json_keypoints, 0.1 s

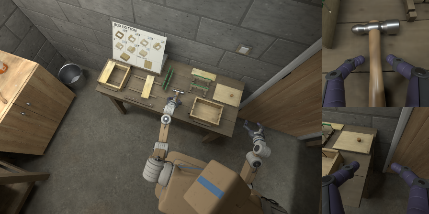R 514 -213 206, 81 12 -57, 14 -99 0, 59, tips 0 -38 146, 0 38 147. L 571 332 19, 67 0 -74, 0 -100 0, 40, tips 0 29 146, 0 -28 146. Base. Camera 52 248 1385, 29 12 -95, 34 -94 -1
{"right": {"points": [417.0, -227.0, 274.7, 508.6, -173.6, 205.9, 519.8, -252.1, 205.7], "thumb": [0.0, -38.2, 145.9], "index": [0.0, 37.7, 146.9]}, "left": {"points": [490.4, 331.9, 107.5, 571.2, 301.9, 18.7, 571.0, 361.8, 18.5], "thumb": [0.0, 28.8, 145.8], "index": [0.0, -27.7, 146.4]}, "base": [0.0, 0.0, 0.000]}

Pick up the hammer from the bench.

{"right": {"points": [417.0, -226.8, 274.6, 508.7, -173.6, 205.9, 519.9, -251.7, 205.6], "thumb": [0.0, -38.0, 145.8], "index": [0.0, 37.3, 146.9]}, "left": {"points": [490.5, 331.7, 105.9, 571.2, 301.9, 17.1, 571.0, 361.3, 16.9], "thumb": [0.0, 28.9, 145.8], "index": [0.0, -27.6, 146.5]}}
